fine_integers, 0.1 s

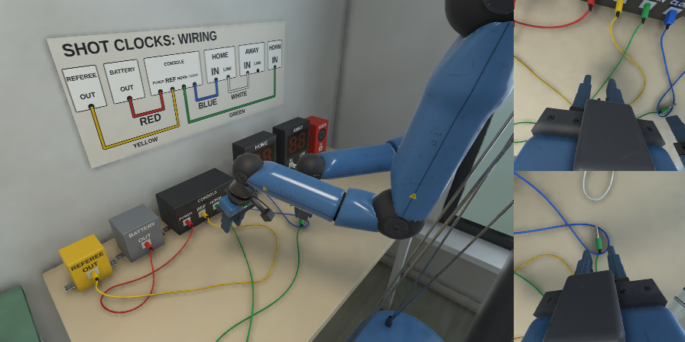R 422 113 69, 25 -28 -93, -74 -68 0, 31. L 506 340 110, 37 0 -93, 0 -100 0, 31. Base. Camera -7 730 640, 63 -61 -49, -70 -71 -3
42216,11297,6890,26897,-11774,5254,3093,50650,33991,11047,30821,-22,5960,3071,0,0,0

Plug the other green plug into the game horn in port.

41935,11972,6701,26846,-12006,5149,3093,50649,33927,11073,30826,-24,5961,3071,20,5,-3
